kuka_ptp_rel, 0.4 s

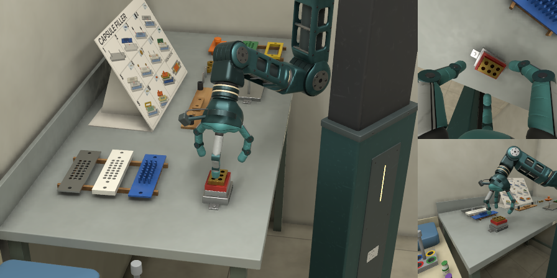R joints -83 -7 129 24 -90 142, 81 291 106, 6 2 -100, 59 -80 2, 90, tips 0 -53 152, 46 27 152, -46 27 152. Torso joints 790. Base. Camera -914 1258 930, 64 -60 -48, -68 -73 0

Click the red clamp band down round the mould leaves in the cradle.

PTP_REL {A1 1.08, A2 -0.41, A3 10.55, A4 1.03, A5 -9.63, A6 3.45}
GRIP(89.3)
